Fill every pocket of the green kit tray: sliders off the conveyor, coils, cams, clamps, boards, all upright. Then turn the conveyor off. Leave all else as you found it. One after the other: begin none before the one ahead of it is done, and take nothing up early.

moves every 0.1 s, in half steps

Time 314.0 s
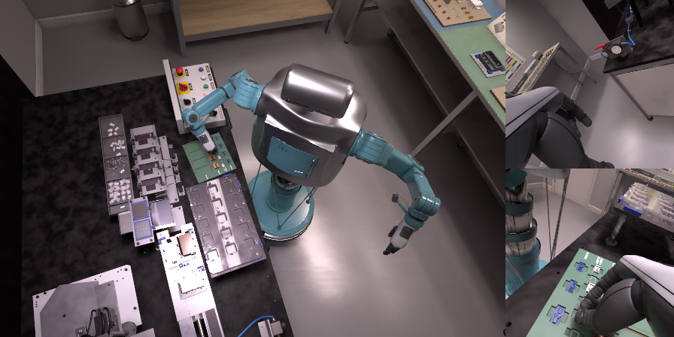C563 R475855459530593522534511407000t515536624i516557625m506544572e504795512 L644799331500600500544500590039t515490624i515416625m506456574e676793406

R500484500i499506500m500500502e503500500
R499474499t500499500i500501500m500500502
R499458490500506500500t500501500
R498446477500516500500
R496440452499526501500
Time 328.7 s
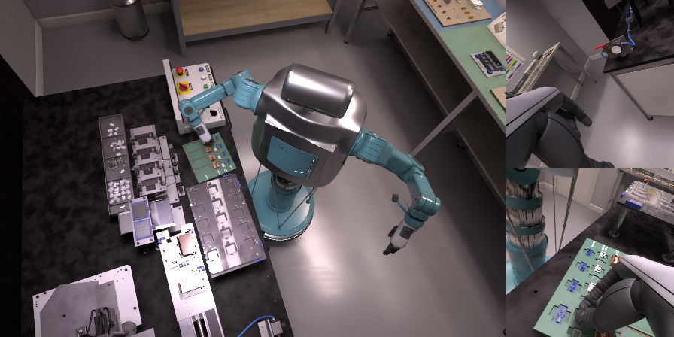C563 R470855471530593523534512407000t515538625i516553625m507544569e505795513 L644799331500600500544500590039t515490624i515416625m506456574e676793406

R499500496
hold
R499502499
hold
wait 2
Ri501497499
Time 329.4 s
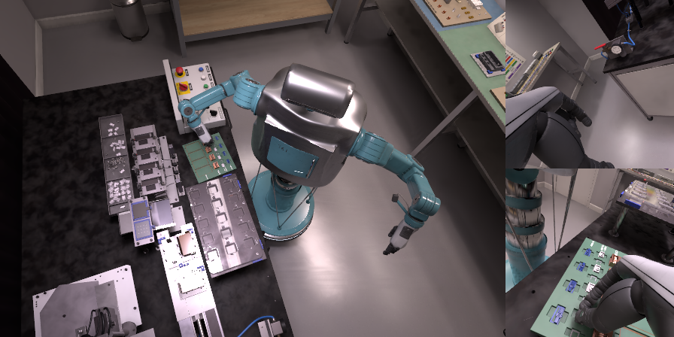C563 R470855470530593523534512407000t515538625i516553625m507544569e505795512 L644799331500600500544500590039t515490624i515416625m506456574e676793406

R500500500500498500500t501500499i500502500m500500502
R500496500t500496499i499507500m500500504
R500492500t500494500i498508500m500500505
R501484501i499507500
R500474500
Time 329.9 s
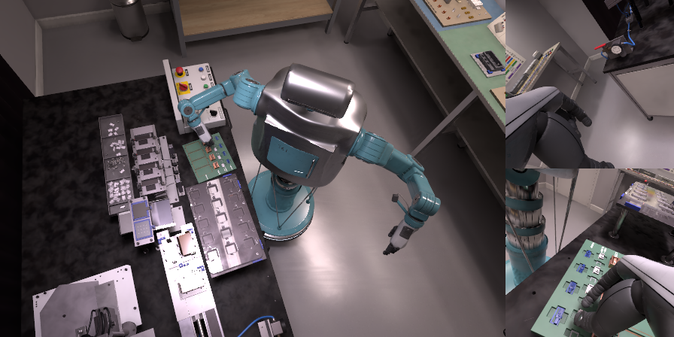C563 R470854470530593523535512407004t515534624i516560625m507544574e505795513 L644799331500600500544500590039t515490624i515416625m506456574e676793406

R490466495i500501500
R479460492
R469454491e463478513
R466452488e453472514
R472466491
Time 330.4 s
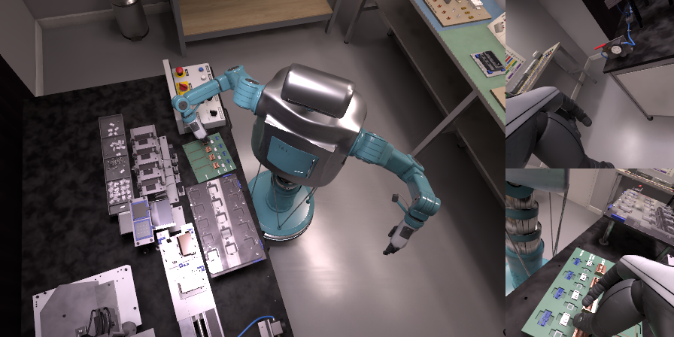C563 R464842468530593523535512407005t515533624i516561625m507544575e497790515 L644799331500600500544500590039t515490624i515416625m506456574e676793406

R482486492
R492496497
hold
hold
hold
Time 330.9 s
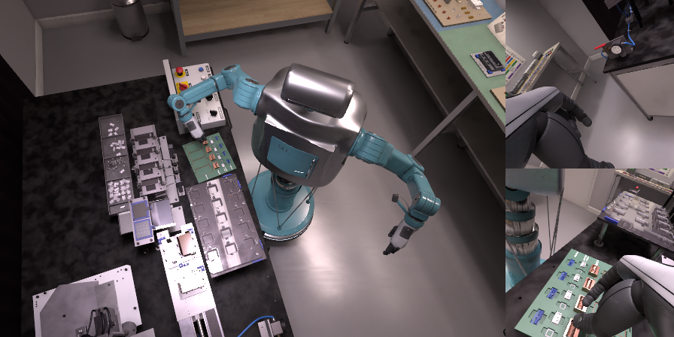C563 R462840467530593523535512407005t515533624i516561625m507544575e495790515 L644799331500600500544500590039t515490624i515416625m506456574e676793406

R500482500501504501500t500503499i500498499
R497458497500508503500t501507498i501494498m500500498
R488436487496514504500t500502500i500499500m500500499
R477424472494522505500t501505499i501496499m500500499
R460424455496526507500t501509497i501492497m500500497
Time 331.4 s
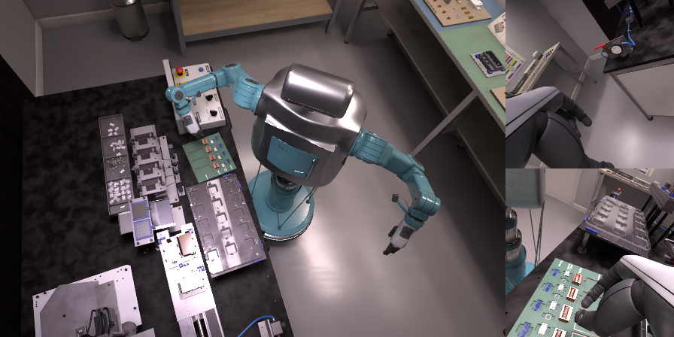C563 R458826463529594517522511403000t516538623i516556624m507544573e494788516 L644799331500600500544500590039t515490624i515416625m506456574e676793406

R447430440497528508500t500497501i500502501m500500501
R436442431497530508500i499505502
R427452428495532510500
R422462431495532510500
R417468432495530510500
